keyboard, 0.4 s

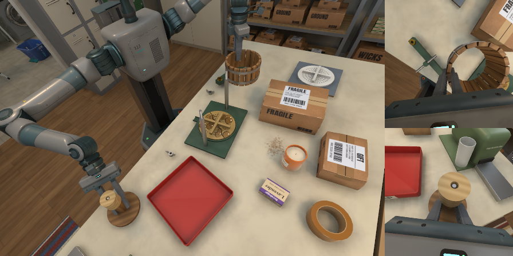R -370 697 198, 31 77 -56, -87 0 -49, 35. L 141 547 839, 0 100 1, 20 1 -98, 12. Base. Camera 731, -11 78 61, 99 14 0

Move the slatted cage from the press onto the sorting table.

R> x35 L> f80 x11
